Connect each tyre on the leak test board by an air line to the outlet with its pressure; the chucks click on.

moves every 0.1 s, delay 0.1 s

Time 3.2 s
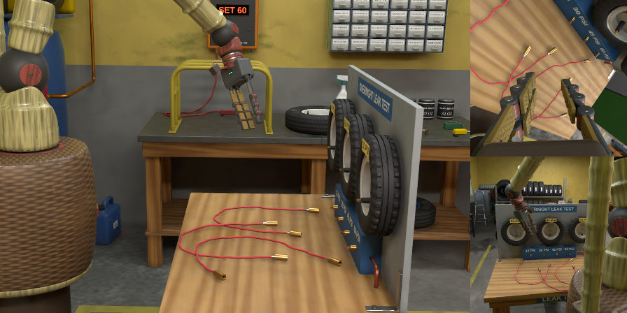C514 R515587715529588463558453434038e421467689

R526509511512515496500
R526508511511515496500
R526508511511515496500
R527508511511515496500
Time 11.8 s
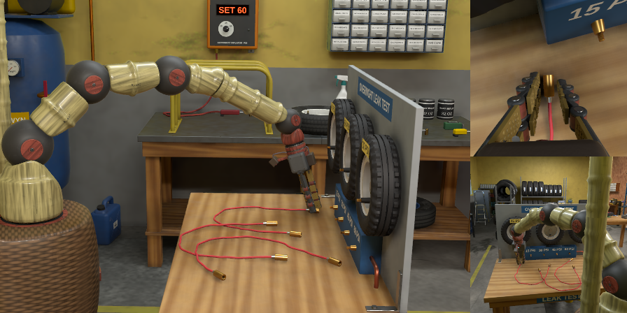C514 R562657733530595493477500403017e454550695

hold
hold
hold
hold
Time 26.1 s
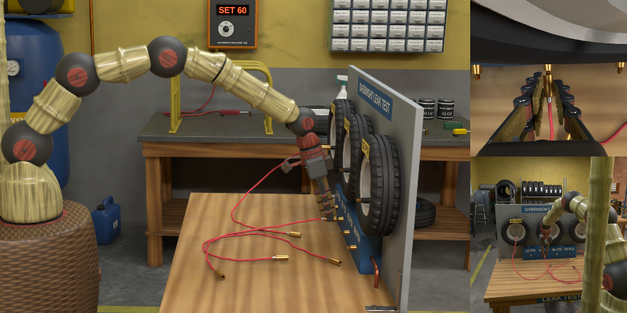C514 R568648687529596500499500400015e455536669

R512496500
R513496500
R512496500
hold
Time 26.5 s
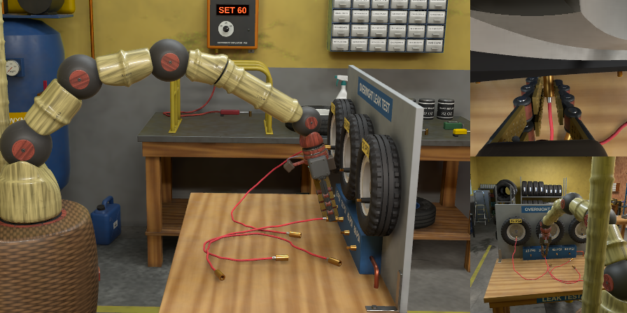C514 R570648687527596499498500400015e457538669

hold
R504497500
R499498500
R496499500
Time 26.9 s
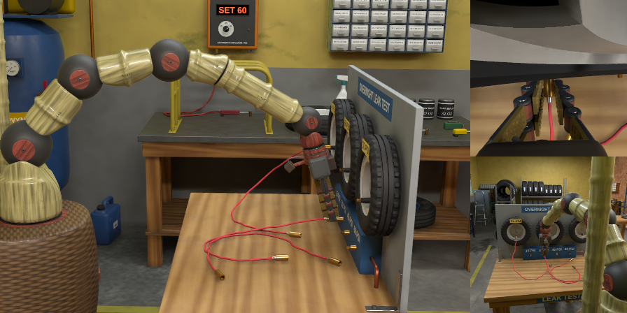C514 R570648687529596499498500400015e456537669

R494499500
R494499499
hold
hold
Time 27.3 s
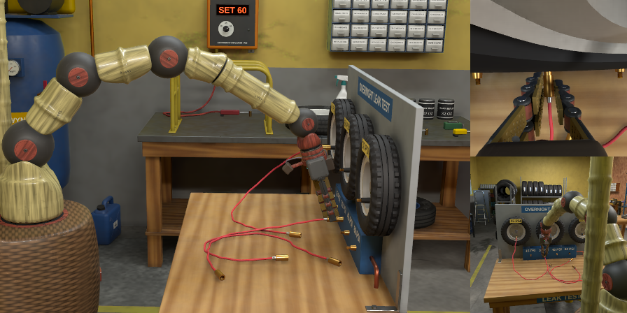C514 R570648687531595500499500400015e455535669

R498497500500500500500
hold
hold
hold
R499498500
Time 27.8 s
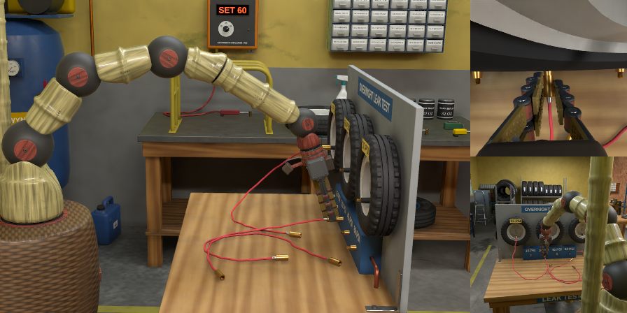C514 R570648687532595500499500400015e454535669

hold
hold
hold
R499498500500500500510
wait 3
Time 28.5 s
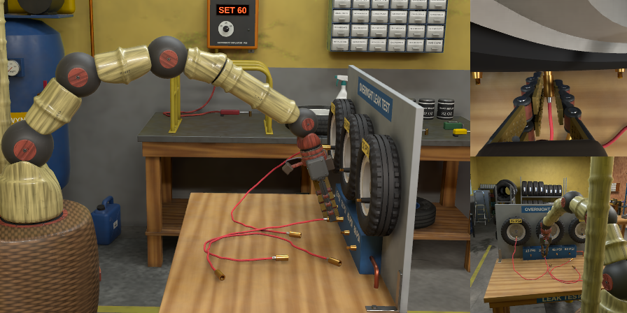C514 R570648687531595500499500400015e455535669

hold
hold
hold
hold
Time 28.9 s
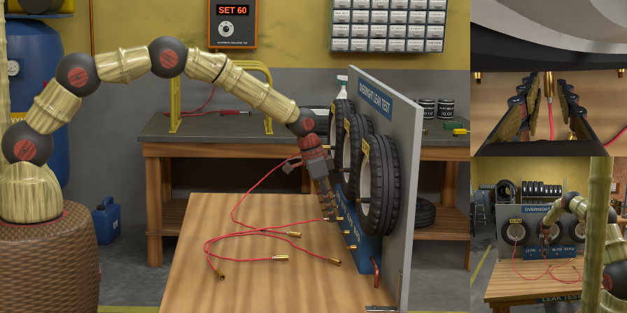C514 R570648687531595500499500400025e455536669

R497496499500500500513
R491488499500500501500
R482480498500501500500
R470480496500506499500
